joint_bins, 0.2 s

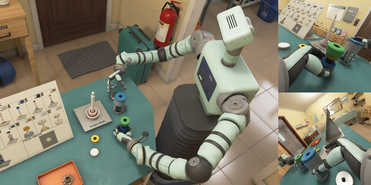R joints 25 32 -15 96 110 -56 39, 501 -92 107, -20 94 -26, 98 21 0, 52, tips 12 -4 105, 13 83 106, 5 36 62. L joints 72 61 -104 98 55 25 82, 480 100 36, -20 -88 -42, -98 21 0, 38, tips 12 -13 104, 18 -63 105, 3 -64 105. Torso joints 282. Base. Camera 667 738 1105, -21 -61 -76, -98 16 15

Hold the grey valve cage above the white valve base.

128 128 128 128 128 128 128 162 128 128 128 128 128 128 128 128 128 130 132 139 138 142 113 125 72 128 128 128 128 128 128 128 128 128 128 128 128 128
